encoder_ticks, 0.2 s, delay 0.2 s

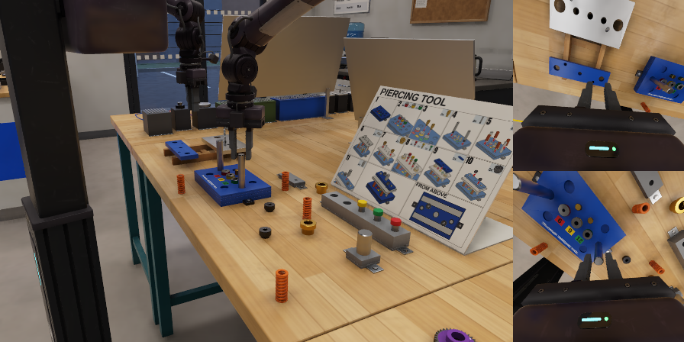R joints 85 29 -117 121 -66 -19 -44, 305 -93 117, 0 0 -100, 68 -74 0, 26. L joints 101 64 -121 126 -69 -8 -30, 355 254 181, 0 -1 -100, 1 -100 1, 21. Torso joints 908. Base. Camera -219 -888 403, 55 77 -33, 81 -58 -1
3012,2380,712,3423,1299,1831,1549,26,3201,2771,666,3479,1261,1954,1702,21,908,0,0,2048

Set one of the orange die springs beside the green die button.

3050,2485,711,3526,1273,1829,1574,34,3104,2568,679,3565,1283,1844,1968,34,908,0,0,2048
